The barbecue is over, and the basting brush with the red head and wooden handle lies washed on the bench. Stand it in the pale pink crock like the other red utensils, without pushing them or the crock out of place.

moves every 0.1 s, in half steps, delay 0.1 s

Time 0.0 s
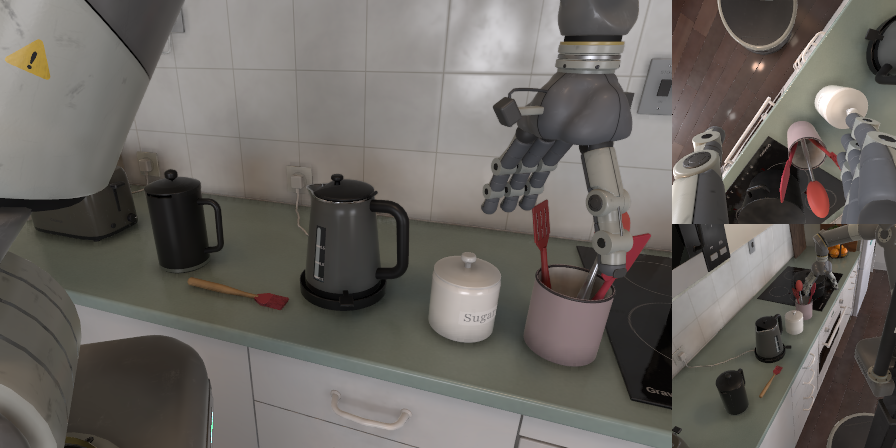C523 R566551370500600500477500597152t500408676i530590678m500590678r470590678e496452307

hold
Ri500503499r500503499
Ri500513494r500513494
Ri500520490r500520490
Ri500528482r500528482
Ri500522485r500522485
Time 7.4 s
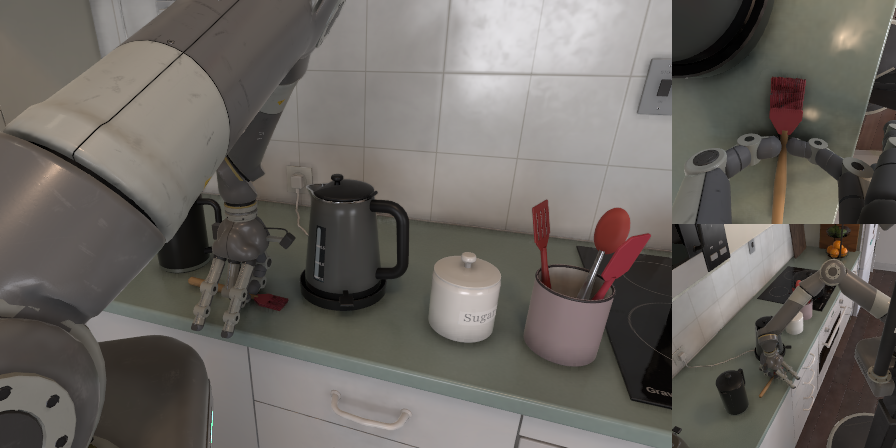C523 R455618432500600499467499406004t500485658i530624657m500512661r470624657e488488362

Rt500502498i500495504m500494496r500495504
Rt500505496i500493506m500490493r500493506
Rt500503498i500493506m500494497r500493506
Rt500501499i500492506m500498499r500492506
R500498500i500492506r500492506
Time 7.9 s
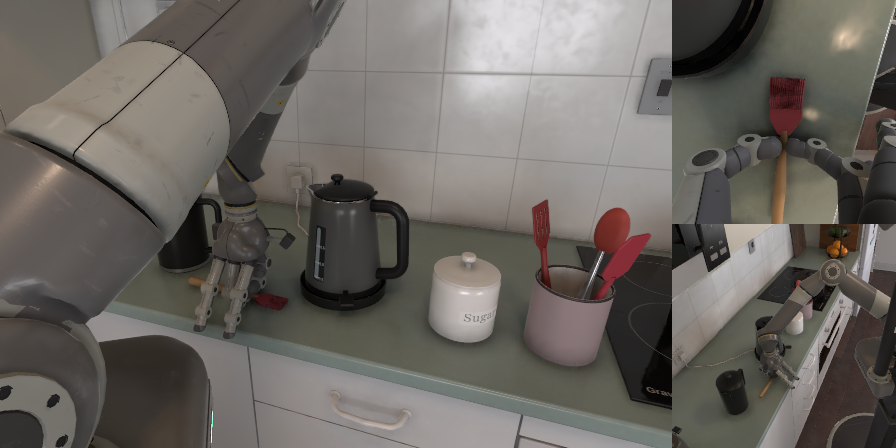C523 R455618432500600499467499406003t500485657i530617663m500511659r470617663e488488362

R499494498497500499500i500494504r500494504
R498486497496500498500t500503499i500498502m500496498r500498502
R494470490492500491500m500496499
R494454481488496484500i500501499r500501499
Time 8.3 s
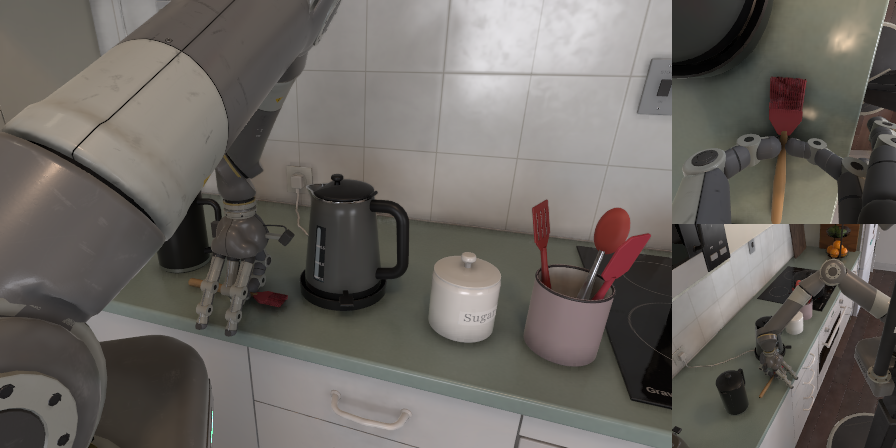C523 R455615431503600495467497406004t500484657i530613667m500512659r470613667e486486362

R503444469484494477500i500501499r500501499
R518440458483492470500i500502498r500502498
R541448447487490466500i500501499m500495498r500501499
R561458440491490464500
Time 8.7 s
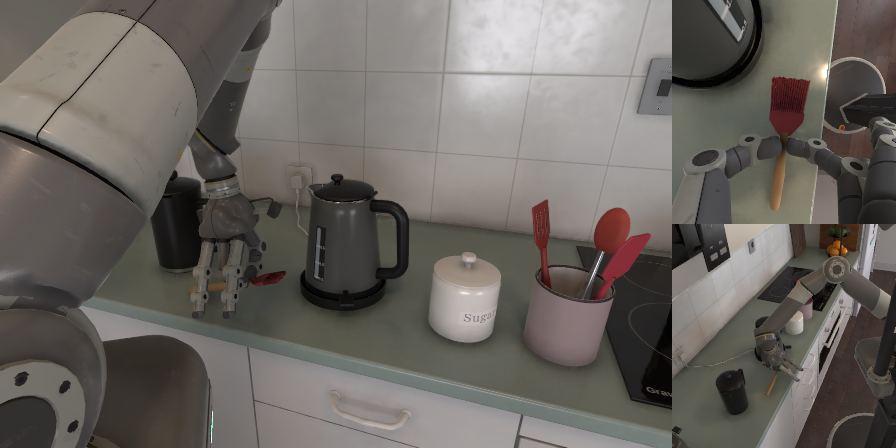C523 R462602420527595486472494404003t500485657i530613666m500511660r470613666e476477359

R575466437494492464500
R579470441497492467500
R583466444500492468500
R582460447501492469500
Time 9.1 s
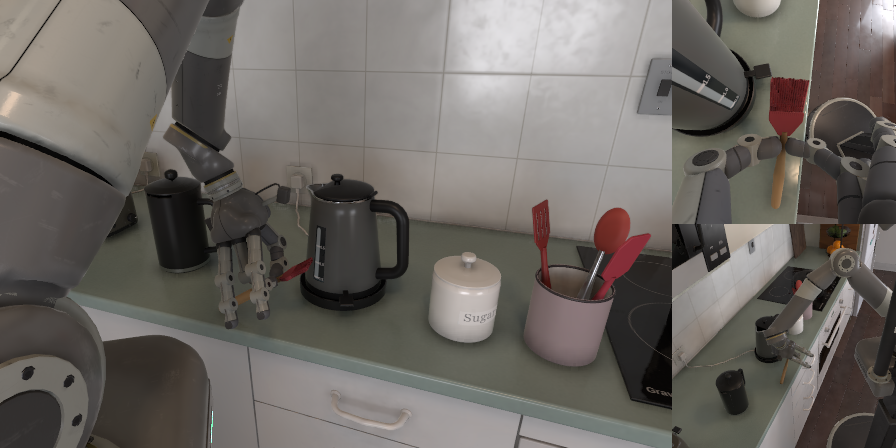C523 R477596409547587488476499403003t500485657i530613666m500511660r470613666e471467351

R580454450503492469500
R580450455502494467500
R579448457502494467500
R580446459500494468500
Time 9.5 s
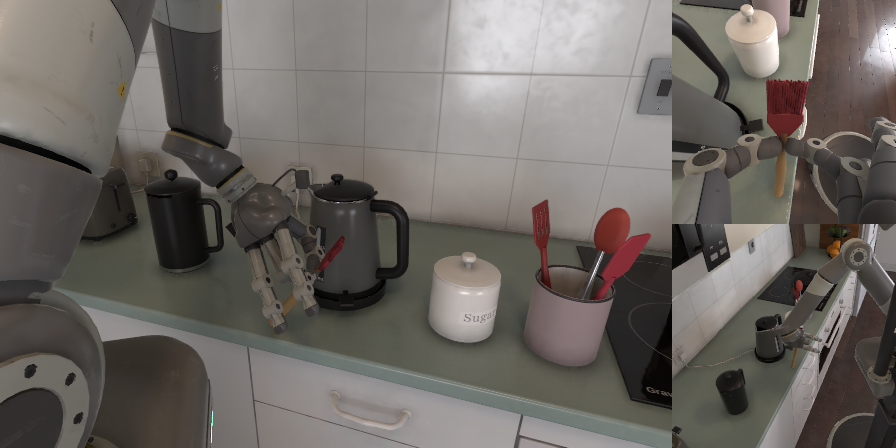C523 R497583399568573493483507402003t500485657i530613666m500511660r470613666e467459342

R583448460499494466500
R586454461499494466500
R588460461496494465500
R591462462496494465500
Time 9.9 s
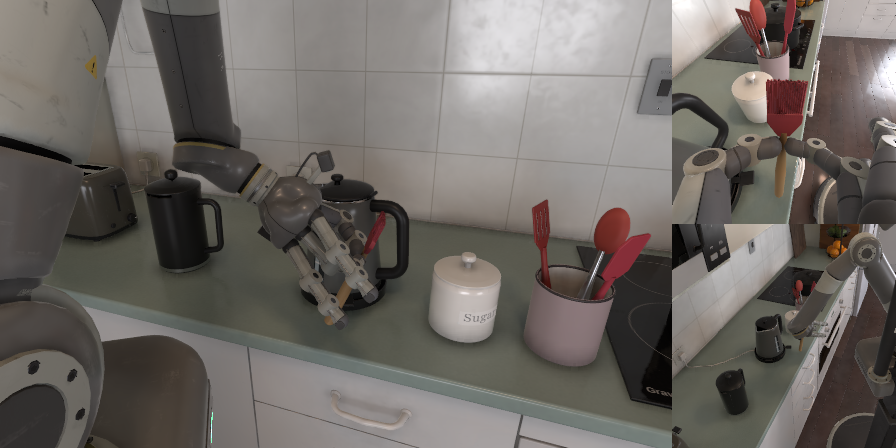C523 R517573390584554496490509401003t500485657i530613666m500511660r470613666e465455337

R592466464496494465500
R593468466495492464500
R595470469495492464500
R597468473496492465500
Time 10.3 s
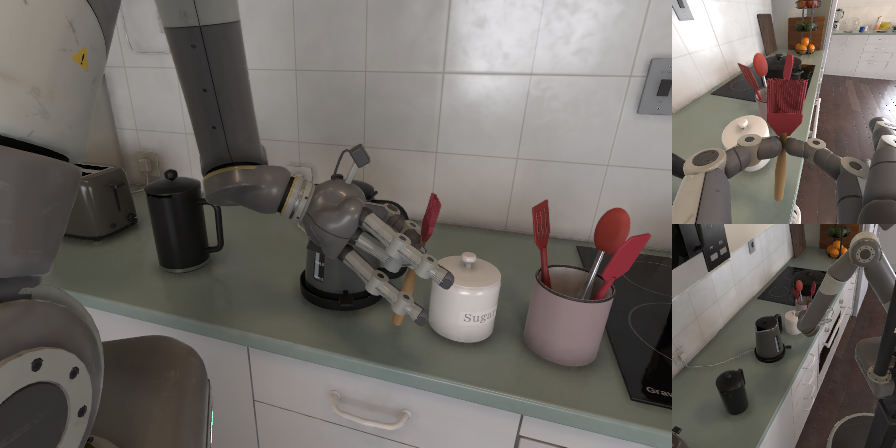C523 R535566384594534500497508400003t500485657i530613666m500511660r470613666e466456339

R596462478498492464500
R593458482499492466500
R591456490500490468500
R586454497502490471500e525518516
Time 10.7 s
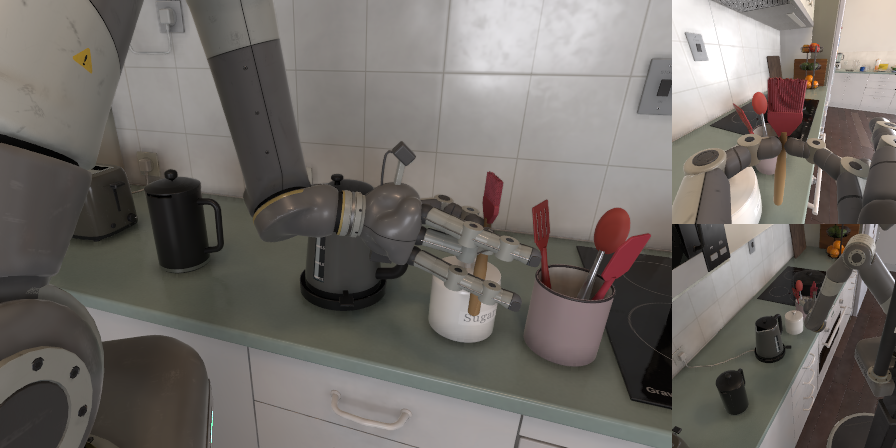C523 R556557381599510506505507400003t500485657i530613666m500511660r470613666e469459342

R572460501505492476500e524516514
R555470503505494481500e519514512
R531482503502496487500
R517490502501498493500
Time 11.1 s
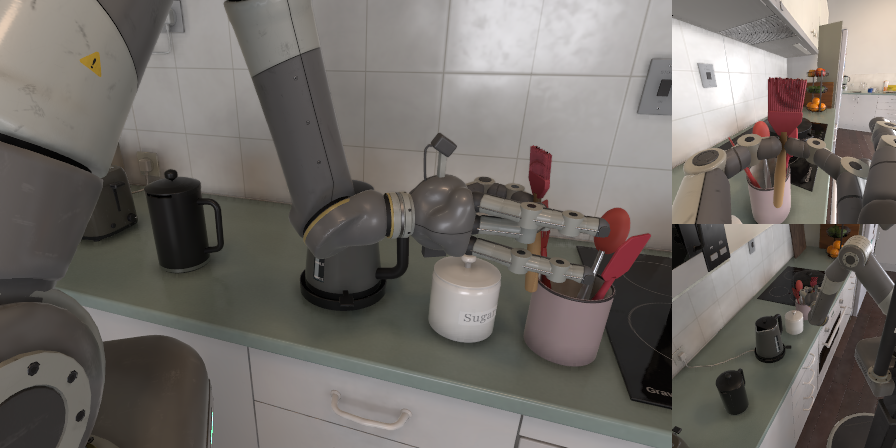C523 R568550382599496510510508401003t500485657i530613666m500511660r470613666e473462344

R507496501
hold
R502500499m500495497
hold
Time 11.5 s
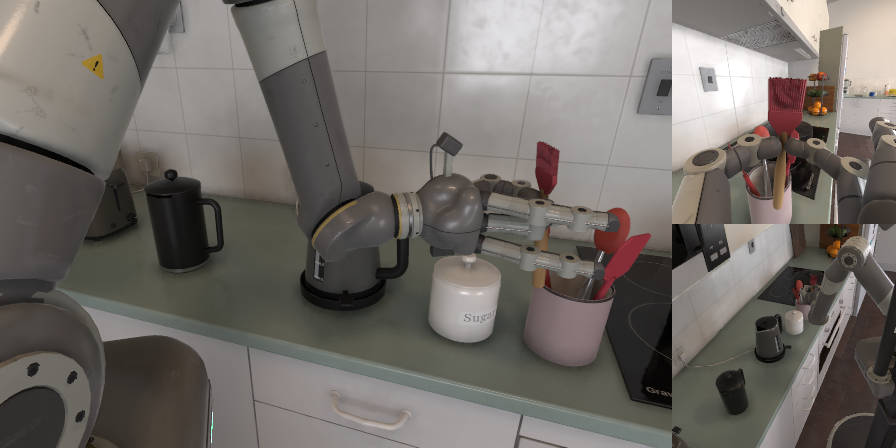C523 R569549382599495511511508401003t500485657i530613666m500511660r470613666e474462345

hold
hold
R503498501502498499500
R511494503502496496500
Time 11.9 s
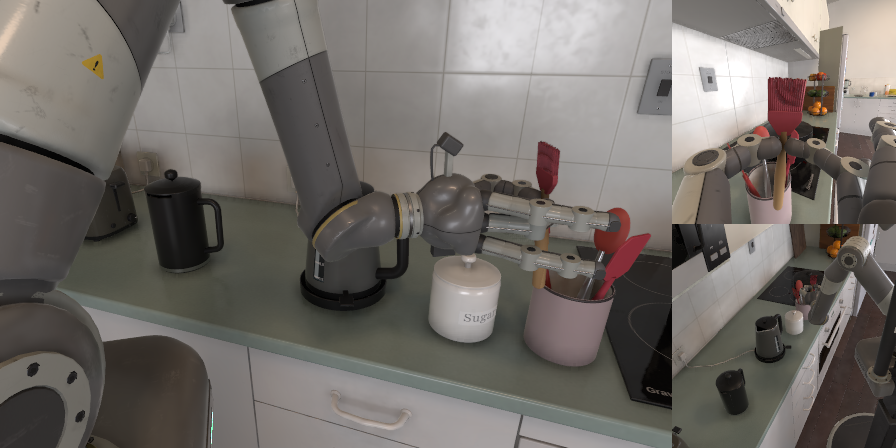C523 R569549382599495511512509401002t500485657i530613666m500511660r470613666e474462345

R527492508504492491500
R542492513507488487500
R547506515507484489500e518534531
R543522515507480492500e505544545
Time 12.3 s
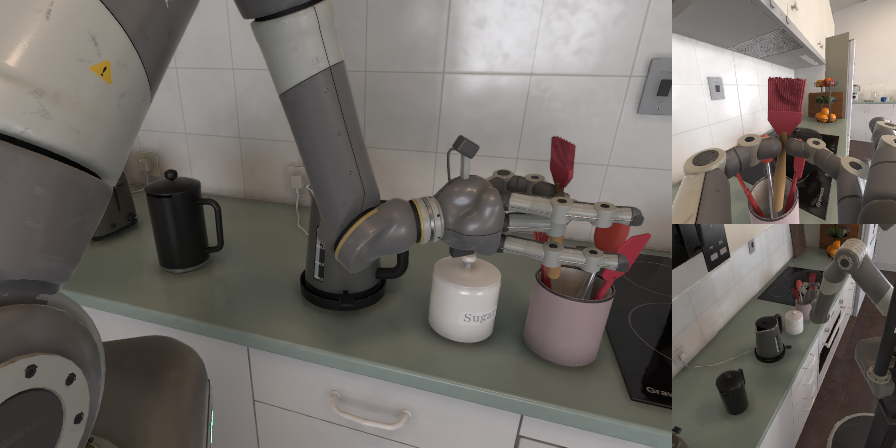C523 R578549385597486521522512403002t500485657i530613666m500511660r470613666e477467349

R528532509502480496500e480550555
R516536505500484500500e458554560
R511540499498486504500e445562565
R509544495496488505500e437576568
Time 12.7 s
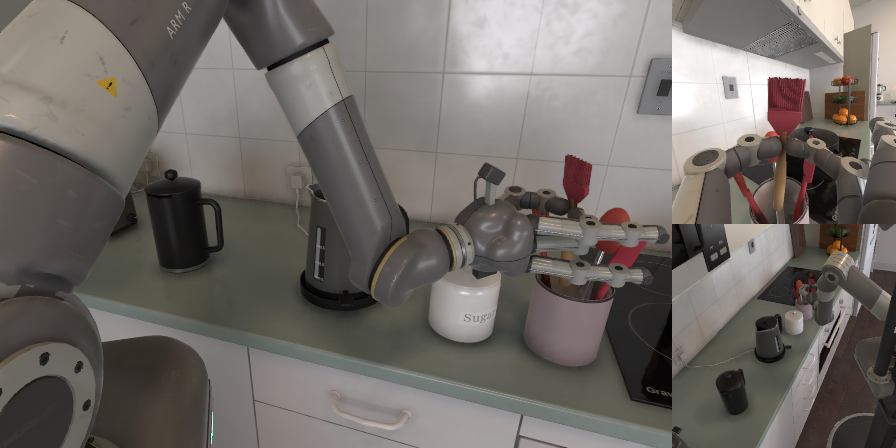C523 R582556386594486532533512407002t500485657i530613666m500511660r470613666e470479362

R510548494496488505500e433592568
R510550497494488506500e431610564
R509550500493490504500e431614557
R508548498493492504500e441618545
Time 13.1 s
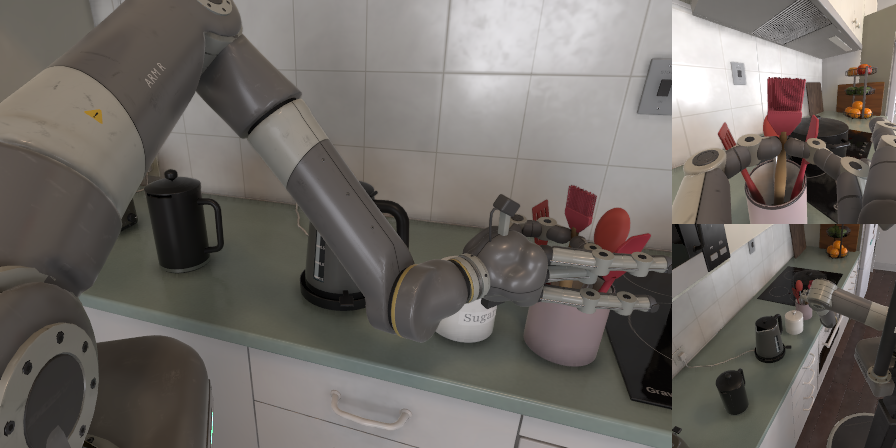C523 R585568386590491542542509410002t500485657i530613666m500511660r470613666e456502376

R506546499493494504500e447612532
R504542500493494504500e455602521
R503538501493496504500e461590513
R503536501493498504500e469580506
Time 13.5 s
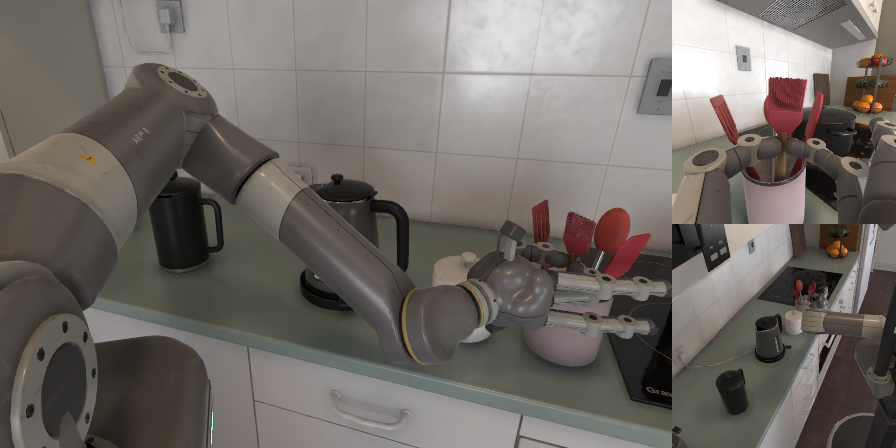C523 R586576387589495546546506411002t500485657i530613666m500511660r470613666e446526381

R503530501493498504500e475568505
R503524501495498503500e479554500
R500514500e483538498
R500506500498500501500e487526498
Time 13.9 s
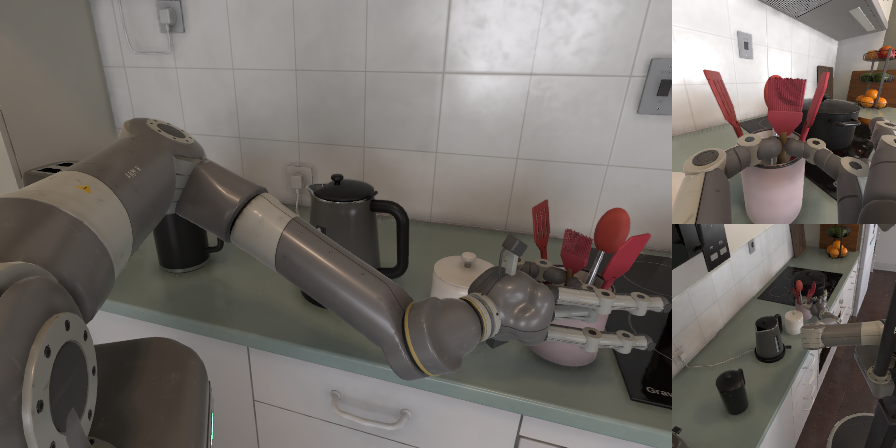C523 R586582387588499547547504412002t500485657i530613666m500511660r470613666e441538381

hold
hold
R500502500
hold
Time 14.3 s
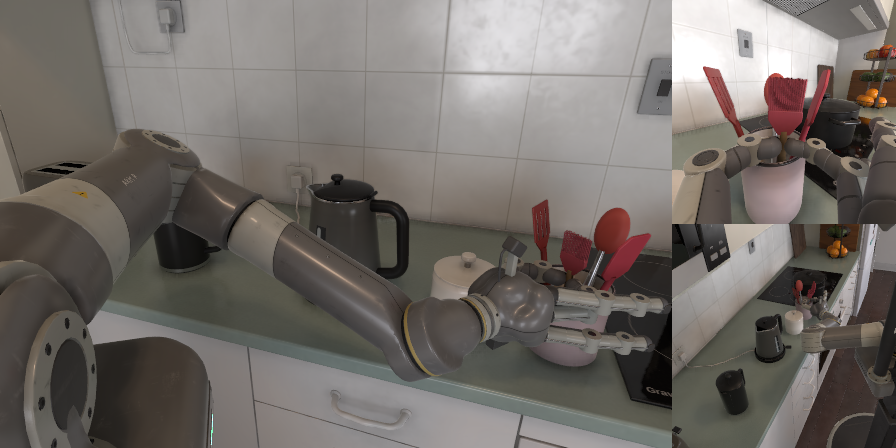C523 R586582387588499547547504412002t500485657i530613666m500511660r470613666e440539381

Rt500502500m500496498
Rt500501500m500499499
R499502498t500499500m500501500
Rt500498500m500502500
R497500499t500496500m500504500
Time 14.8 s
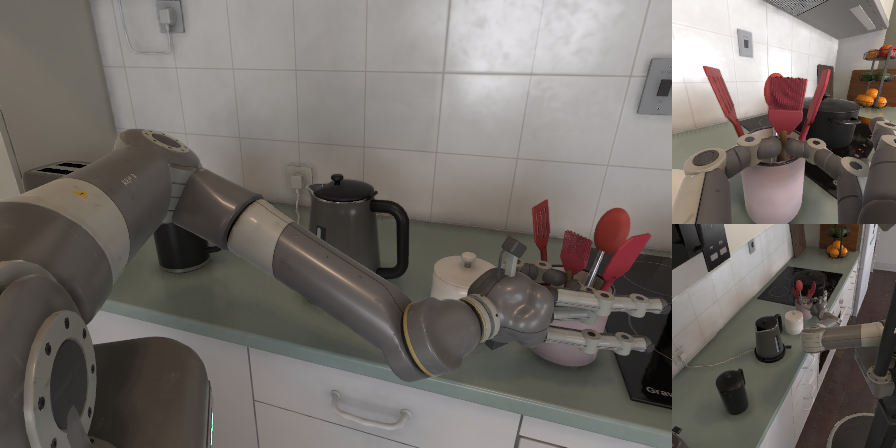C523 R586582387588500547547504412004t500484658i530613666m500511660r470613666e440540381

Rt500495500i500501500m500506500r500501500
R497500499t500489500i500506496m500513500r500506496
Ri500508494r500508494
R496500498i500508493r500508493
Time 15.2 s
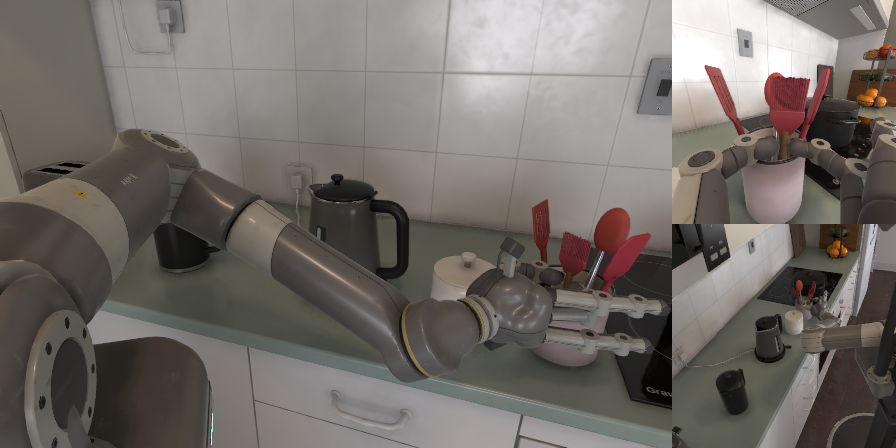C523 R585582386588500547547504412019t500477658i530617664m500520660r470617664e440540381

R493498495i500506495r500506495
R489496493i500504496r500504496
R477494488
R463492479
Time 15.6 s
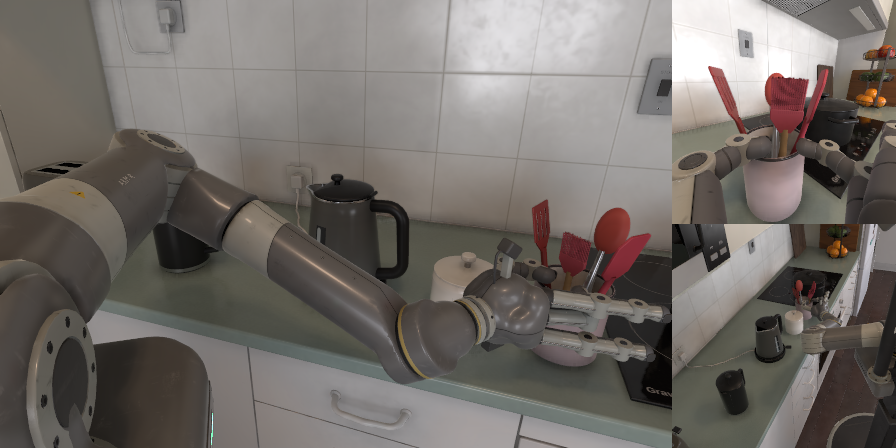C523 R583582385588500547547504412029t500472657i530623658m500525660r470623658e437539381

R448488472i500505496r500505496
R438484468i500505496r500505496
R435482466
R435484466
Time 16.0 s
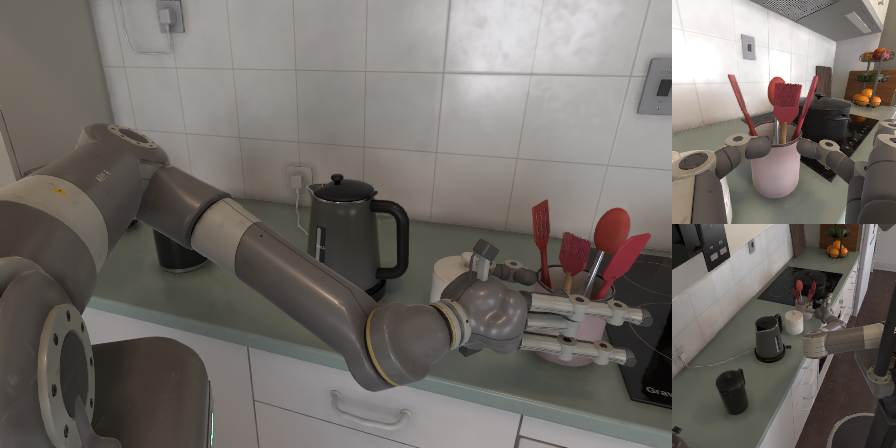C523 R571579379588500547547504412030t500472658i530623658m500525660r470623658e426536378

R448488472
R467492482
R486496492
R496500498
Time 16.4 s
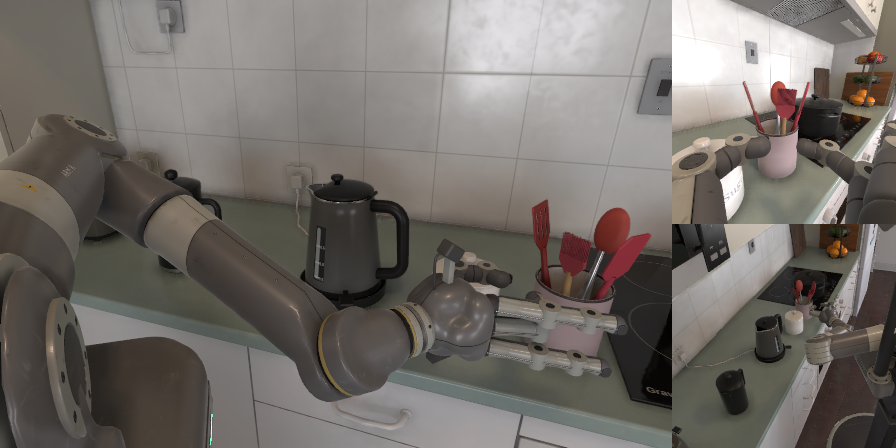C523 R562577374588500547547504412030t500472658i530625657m500525660r470625657e419534376

hold
hold
hold
hold
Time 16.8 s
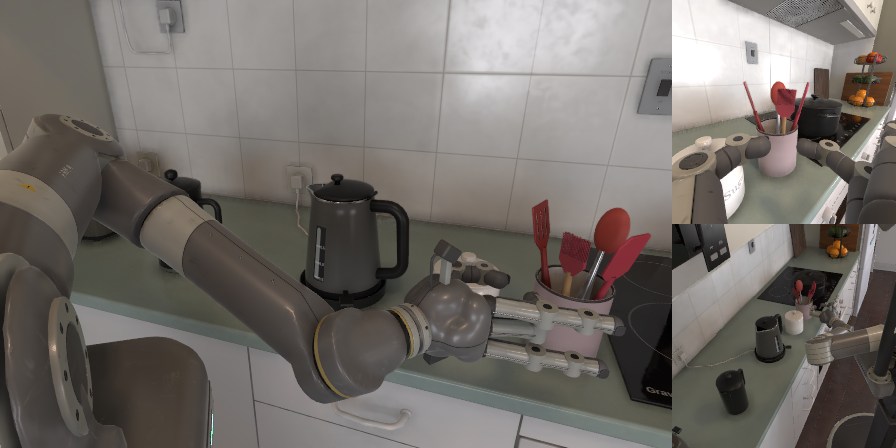C523 R561577374588500547547504412030t500472658i530625657m500525660r470625657e419534376

hold
hold
hold
hold
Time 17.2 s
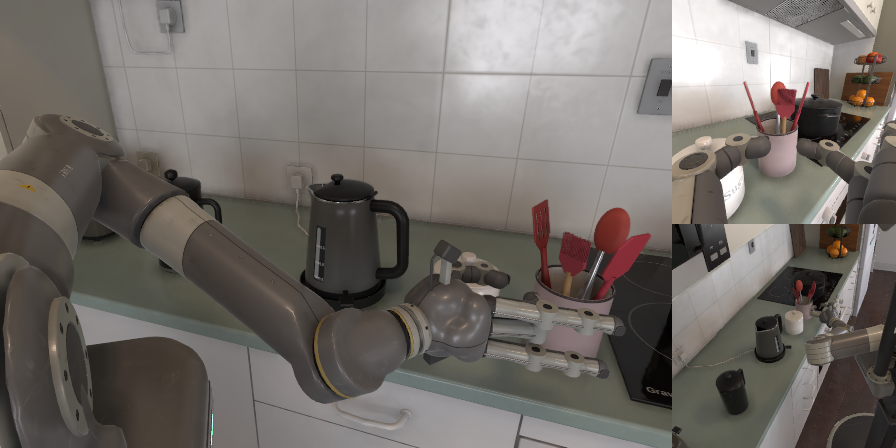C523 R561577374588500547547504412030t500472658i530625657m500525660r470625657e419534376

done
